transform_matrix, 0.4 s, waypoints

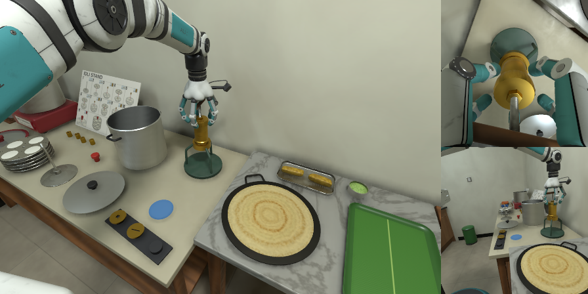R 784 -61 991, 0 0 -100, -76 65 0, 71, tips 0 -43 147, 41 -14 146, 26 35 147, -26 35 147, -42 -14 147. Base. Camera 104 -274 1383, 79 16 -59, 20 -98 0
matrix: -0.646 -0.763 -0.005 0.784 -0.763 0.646 -0.003 -0.061 0.005 0.002 -1.000 0.991; gripper: 0.071; thumb: 0.000 -0.043 0.147; index: 0.041 -0.014 0.146; middle: 0.026 0.035 0.147; ring: -0.026 0.035 0.147; little: -0.042 -0.014 0.147
base: 0.000 0.000 0.000

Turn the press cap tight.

matrix: -0.488 -0.873 0.003 0.784 -0.873 0.488 -0.005 -0.061 0.003 -0.005 -1.000 0.991; gripper: 0.072
